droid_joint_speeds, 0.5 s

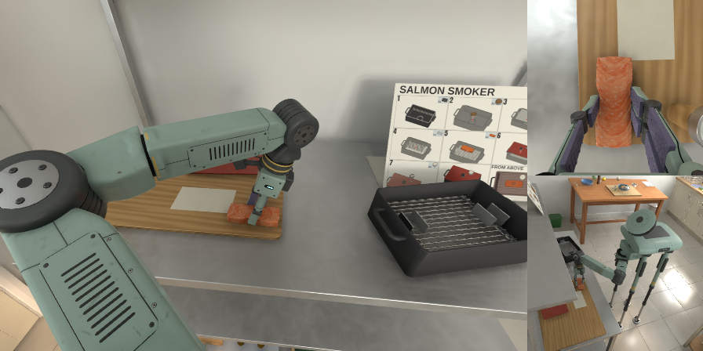R joints -62 110 80 118 78 104 -145, 638 72 37, 1 31 -95, 100 -2 0, 43. Torso joints 576. Base. Head 6 38. Camera 242 9 458, 78 8 -62, 11 -99 0

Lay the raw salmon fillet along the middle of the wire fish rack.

[0.00, 0.06, -0.08, -0.05, -0.07, 0.05, 0.03, 0.69, 0.000, 0.000, 0.000, 0.000, 0.00, 0.00]
